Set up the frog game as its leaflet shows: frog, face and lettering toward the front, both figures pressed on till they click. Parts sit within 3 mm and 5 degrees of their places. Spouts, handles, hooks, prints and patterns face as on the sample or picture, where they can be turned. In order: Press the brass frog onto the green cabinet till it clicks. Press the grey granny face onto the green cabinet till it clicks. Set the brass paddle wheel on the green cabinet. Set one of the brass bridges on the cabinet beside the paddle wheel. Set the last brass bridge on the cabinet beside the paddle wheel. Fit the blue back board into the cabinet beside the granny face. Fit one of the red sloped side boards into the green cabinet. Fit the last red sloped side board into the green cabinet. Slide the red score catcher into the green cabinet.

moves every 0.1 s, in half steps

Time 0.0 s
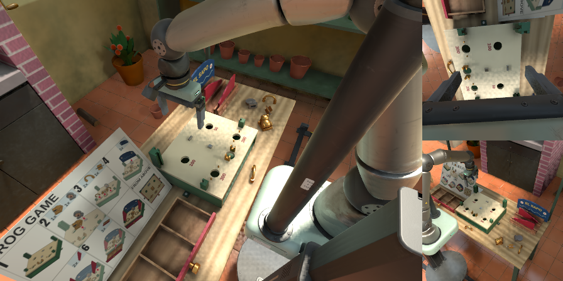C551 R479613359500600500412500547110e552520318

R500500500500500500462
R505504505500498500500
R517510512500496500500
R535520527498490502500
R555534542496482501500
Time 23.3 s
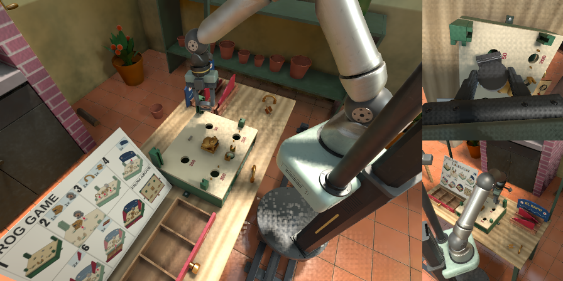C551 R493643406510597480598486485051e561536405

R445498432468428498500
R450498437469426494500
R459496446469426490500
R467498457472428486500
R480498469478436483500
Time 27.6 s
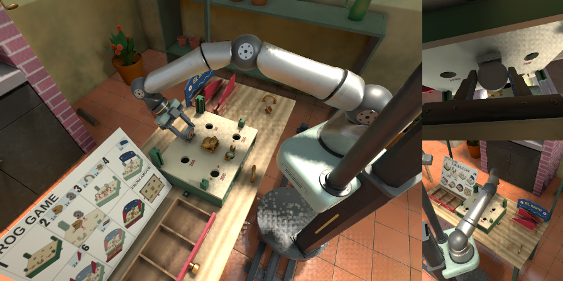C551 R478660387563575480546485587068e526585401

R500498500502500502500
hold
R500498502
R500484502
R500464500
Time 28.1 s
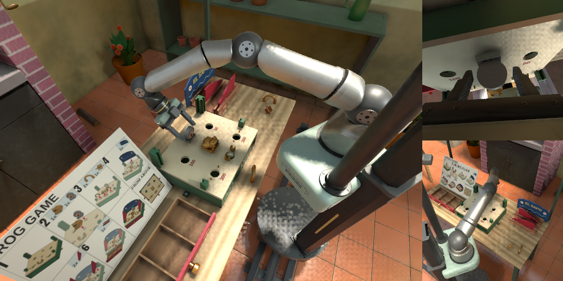C551 R478658388562576480546485587069e527583401

R502440500
R506426503500504502518
R518442513503514506500
R535468523507526511500
R556488536512540516500
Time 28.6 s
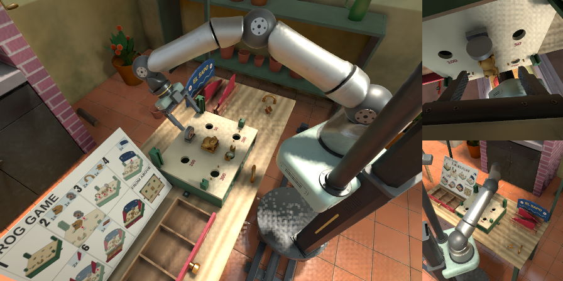C551 R483644390556580476556485581087e535567406

R574500548515552520500e603386546
R591504561521560523500
R600504568525566522500
R604504570528566518500
R607502573532566514500
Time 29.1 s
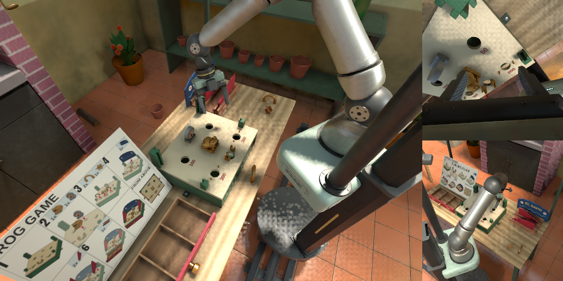C551 R507644407522594473594488533087e567536412

R607502573533566510500
R609502575534566505500
R611502577534566501500
R613502576535566497500
R615504576534566490500
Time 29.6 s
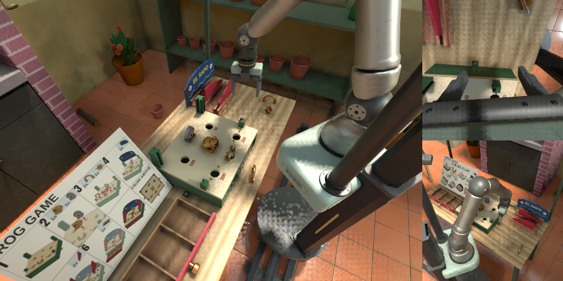C551 R538645428507600497594492466087e588520399

R613510576532566486500
R606526569531564482500
R595548559529564478500
R577576545526566473500
R557594530522564473500e390566552
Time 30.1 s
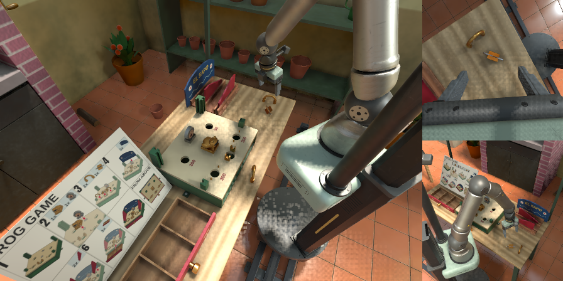C551 R566655445528595513552496415087e582523401

R532596516518554474500e385580545
R515584506513542478500e400580539
R506560501508528483500e432562527
R502536498504516488500e459540517
R500516498503508496500
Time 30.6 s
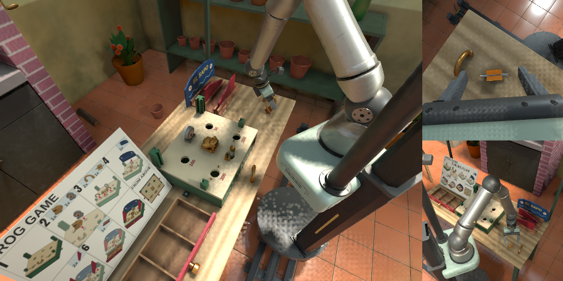C551 R571674447549587509518500402087e560540411

hold
hold
hold
hold
hold
R498516500
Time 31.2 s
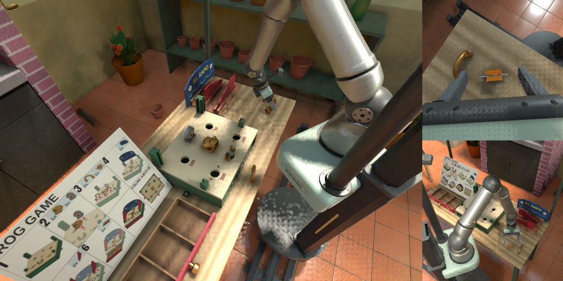C551 R571675447549587509517501401087e559541410

R498532500
R498546500498498500500
R500550500
R500542500
R500526500
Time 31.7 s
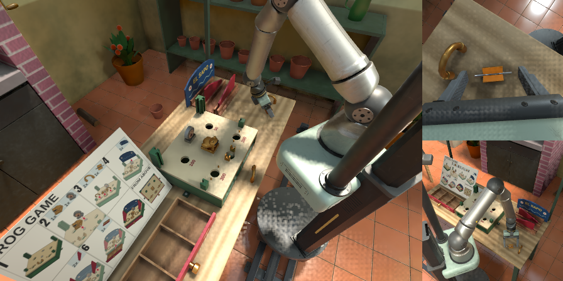C551 R571687447549587509518500402087e553550415

R500512500
hold
hold
R500498500500500500475
R500500500
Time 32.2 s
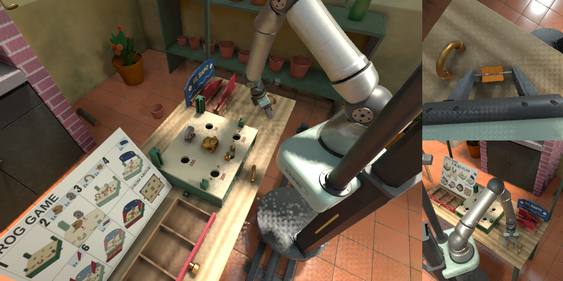C551 R571688447549587509518500402065e552551415

hold
hold
R500502500500500500494
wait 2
R500484500
R500464500
R502430498500502500500
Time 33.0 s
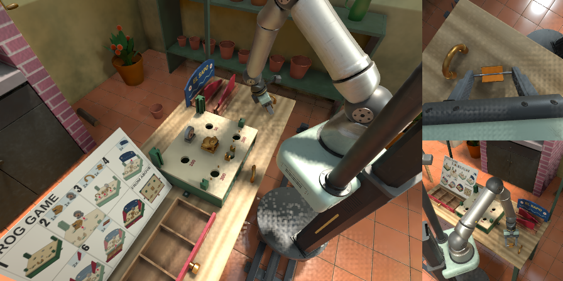C551 R571682447549587509518500402065e554548414

R499402496500506500500
R488388482500514500500
R477392465500518498500
R460416436500522498500
R445448412498524500500
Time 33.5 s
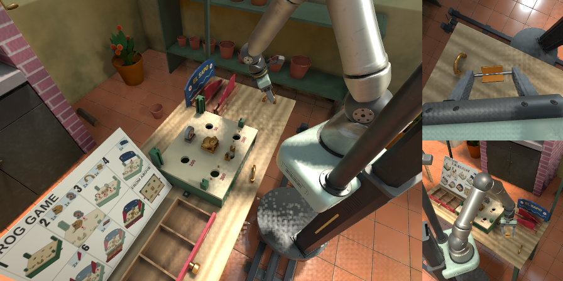C551 R564655436550587502502501400065e569529401

R431476396498524500500
R424494387498524500500
R421500382500526500500
R421502382500526500500
R421502382498526500500
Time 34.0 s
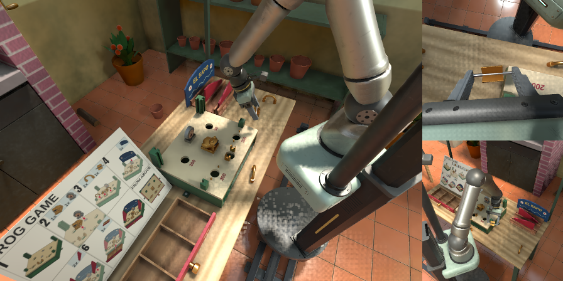C551 R543653405549587490479500402065e564528390

R421502382498524500500
R421502380498524500500
R421502382500526500500e463518461
R428502393500524500500
R438504407498518502500
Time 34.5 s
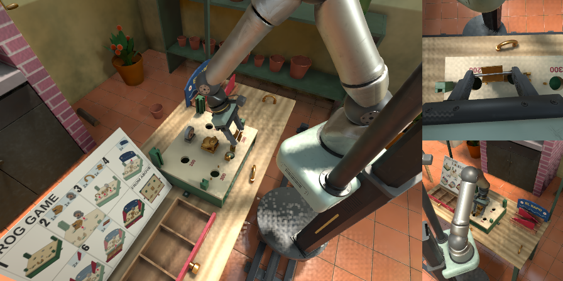C551 R523653374546587479458500409065e555532381

R454512433498514502500
R471520458500510500500
R487524480
R497524496
R500514500
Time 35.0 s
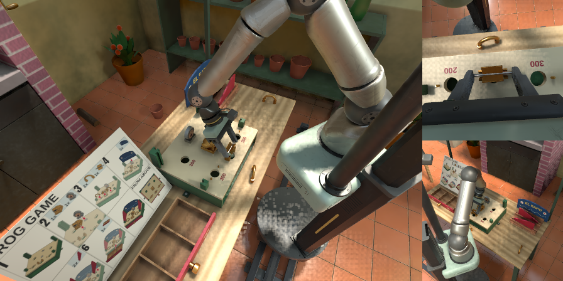C551 R518658366544587476453500412065e549537378

hold
R500500500
hold
hold
R500504500502500502500
R498510502501500504500
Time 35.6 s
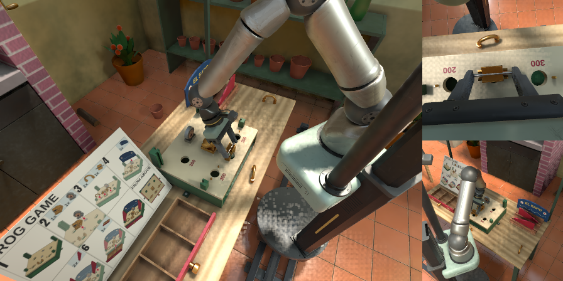C551 R517659366543587477453500412065e548537378

R498512502
R500512500
R500510500
R500510500
R500510500
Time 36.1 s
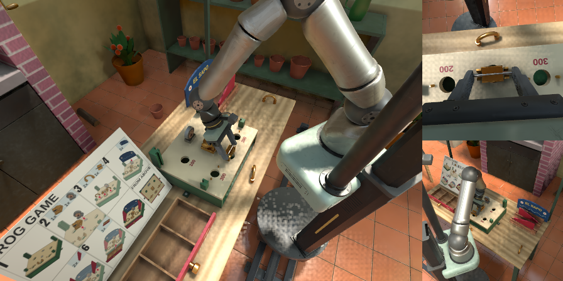C551 R517662366543588477453500412065e547539379

R500512500
R500512500
R500510500
hold
R502500498
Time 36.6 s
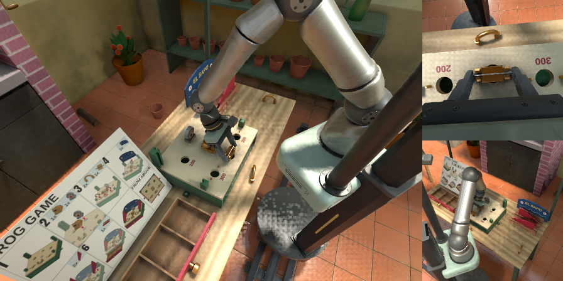C551 R517665366543588477453500412065e545540379

hold
hold
R500500500500500500511
hold
hold
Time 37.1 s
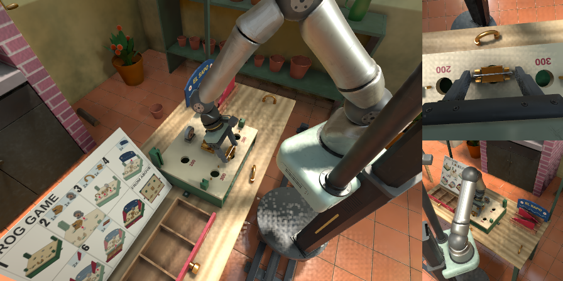C551 R518665366542588477453500412076e546540379

hold
R500498500
R500484500
R502466502
R505444507
R508434515502500500462
